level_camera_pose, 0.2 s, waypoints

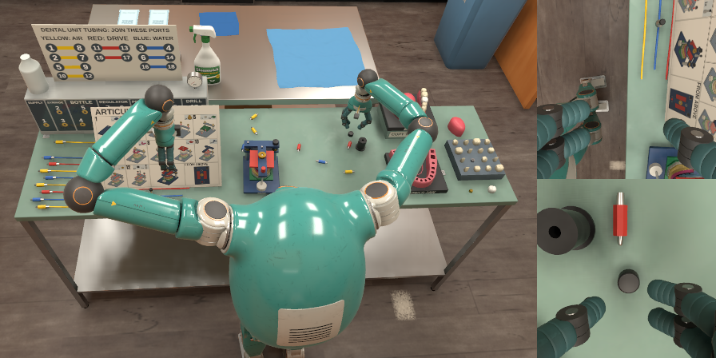R 416 1327 1253, 0 100 0, -96 1 27, 31, tips 0 -24 145, 12 23 147, -12 23 147. L -227 1078 858, 0 100 0, -4 0 100, 53, tips 0 36 145, 12 -34 147, -12 -35 147. Base. Camera 1387, 5 81 59, 100 -6 0
R604832563500600500404501527031t500500500i500500500m500500500 L443769464500600500496500600053t500500500i500500500m500500500 B500500500

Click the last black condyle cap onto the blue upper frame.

R604832563500600500404500527030i500499500
